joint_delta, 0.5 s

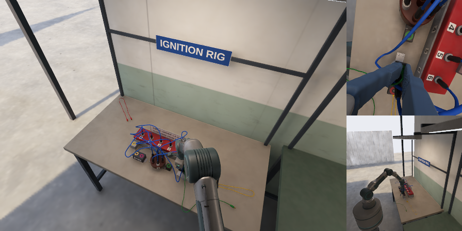R joints -12 59 82 -3 32 125, 680 132 113, 12 0 -99, 93 -36 11, 7. Torso joints 330. Base. Camera 69 152 1179, 70 5 -71, 8 -100 2

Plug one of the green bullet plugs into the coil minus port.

R512519495557486443493 T499 B500500500
